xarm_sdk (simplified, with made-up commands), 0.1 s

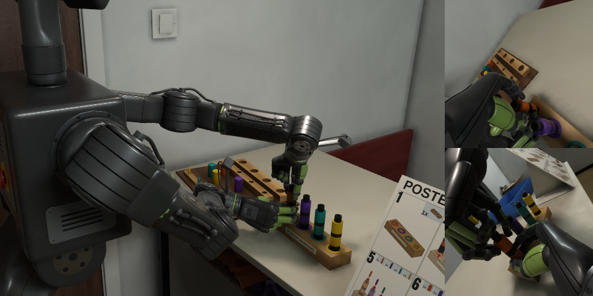R 594 18 821, 96 0 -28, 0 -100 0, 17, tips 14 30 124, 23 62 125, 5 63 125, -10 43 56, -22 42 51. L 602 16 870, -1 0 -100, -44 -90 0, 23, tips 15 -28 124, 24 -65 125, 7 -66 125, -10 -40 66, -22 -40 59. Base. Camera -164 -784 1405, 53 77 -36, 83 -56 2
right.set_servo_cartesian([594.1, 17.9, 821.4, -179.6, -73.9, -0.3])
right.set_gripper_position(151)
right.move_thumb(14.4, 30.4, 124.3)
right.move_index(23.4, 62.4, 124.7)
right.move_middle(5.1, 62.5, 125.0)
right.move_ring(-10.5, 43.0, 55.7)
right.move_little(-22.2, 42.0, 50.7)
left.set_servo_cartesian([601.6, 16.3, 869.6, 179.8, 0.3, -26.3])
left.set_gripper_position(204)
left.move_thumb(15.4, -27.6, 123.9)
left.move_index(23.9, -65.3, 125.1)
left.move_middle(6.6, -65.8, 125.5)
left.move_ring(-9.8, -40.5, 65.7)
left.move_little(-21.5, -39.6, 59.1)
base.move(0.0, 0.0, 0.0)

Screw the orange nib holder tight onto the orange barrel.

right.set_servo_cartesian([594.3, 17.6, 821.1, -179.8, -73.9, -0.1])
right.set_gripper_position(24)
right.move_thumb(17.2, 60.2, 112.3)
right.move_index(21.4, 47.8, 119.0)
right.move_middle(5.0, 46.2, 117.4)
right.move_ring(-10.7, 43.3, 55.6)
right.move_little(-21.6, 41.6, 51.0)
left.set_servo_cartesian([600.7, 15.3, 869.4, 179.8, 0.2, -22.3])
left.set_gripper_position(164)
left.move_thumb(15.4, -29.8, 123.9)
left.move_index(23.9, -61.3, 126.1)
left.move_middle(5.6, -65.8, 125.5)
left.move_ring(-9.9, -40.4, 65.0)
left.move_little(-21.2, -39.5, 58.4)
